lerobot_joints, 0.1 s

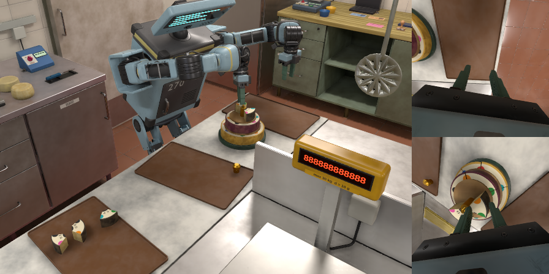R joints 129 -8 -95 93 94 -94 44, 393 96 166, 26 -17 -95, -79 53 -31, 39. L joints 120 71 -79 111 99 -106 41, 425 384 212, 0 0 -100, 1 100 0, 44. Torso joints 447. Base. Camera 1477 -1093 1003, -63 56 -54, 67 74 -1
{"right_j1.pos": 129.3, "right_j2.pos": -8.2, "right_j3.pos": -94.9, "right_j4.pos": 93.3, "right_j5.pos": 93.8, "right_j6.pos": -94.3, "right_j7.pos": 43.9, "right_grip.pos": 36, "left_j1.pos": 120.1, "left_j2.pos": 70.7, "left_j3.pos": -79.2, "left_j4.pos": 110.7, "left_j5.pos": 99.4, "left_j6.pos": -106.4, "left_j7.pos": 40.9, "left_grip.pos": 40, "t1.pos": 446.8, "forward.pos": 0.0, "left.pos": 0.0, "turn_left.pos": 0.0}

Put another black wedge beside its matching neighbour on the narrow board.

{"right_j1.pos": 130.0, "right_j2.pos": -7.2, "right_j3.pos": -95.0, "right_j4.pos": 94.1, "right_j5.pos": 94.5, "right_j6.pos": -94.0, "right_j7.pos": 43.7, "right_grip.pos": 36, "left_j1.pos": 119.9, "left_j2.pos": 70.7, "left_j3.pos": -79.3, "left_j4.pos": 110.7, "left_j5.pos": 99.3, "left_j6.pos": -106.2, "left_j7.pos": 40.9, "left_grip.pos": 40, "t1.pos": 447.8, "forward.pos": 0.0, "left.pos": -0.2, "turn_left.pos": 0.0}
